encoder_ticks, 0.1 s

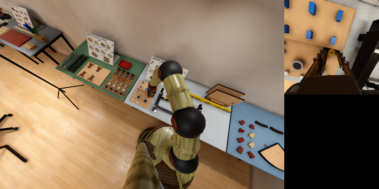R joints -37 40 38 84 0 17 21, 466 325 30, 1 0 -100, 28 -96 0, 35. Torso joints 429. Base. Camera 32 224 1056, 36 18 -92, 44 -90 0
1630,2508,2485,3001,2046,2237,2285,35,429,0,0,2048

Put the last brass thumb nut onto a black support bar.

1630,2509,2486,3001,2044,2234,2288,0,429,0,0,2048
